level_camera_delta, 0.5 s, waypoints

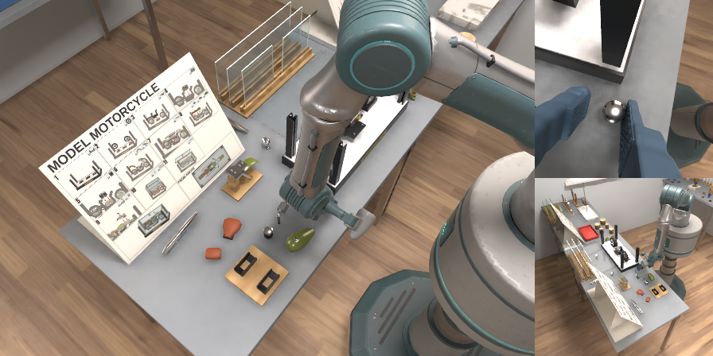R 137 923 530, 31 87 39, 79 -1 -62, 38. Base. Camera 1706, -2 83 55, 100 2 0

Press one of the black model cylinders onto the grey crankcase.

R499501501500500500473 B500500500
